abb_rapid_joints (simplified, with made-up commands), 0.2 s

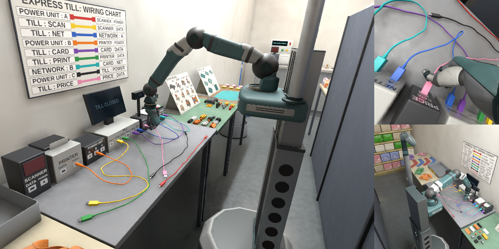R joints -2 66 79 36 -160, 643 -7 836, 56 -19 -80, -77 25 -59, 0, tips 54 53 113, 21 48 121, 5 37 70. Torso joints 752. Base. Camera 108 1126 1343, 24 -90 -36, -96 -28 5
MoveAbsJ [-1.8,66.1,78.8,35.9,-160.1], v10, fine, tool0;
g_MoveTo 0.0;
Set_thumb [53.7,53.2,113.2];
Set_index [21.3,48.2,121.0];
Set_middle [5.5,36.6,70.3];
Set_torso [751.6];
Set_base [0.0,0.0,0.0];

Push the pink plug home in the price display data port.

MoveAbsJ [-1.6,66.8,77.1,36.3,-160.5], v40, fine, tool0;
Set_thumb [53.8,53.1,113.5];
Set_index [19.3,34.2,117.0];
Set_middle [5.2,36.7,70.3];
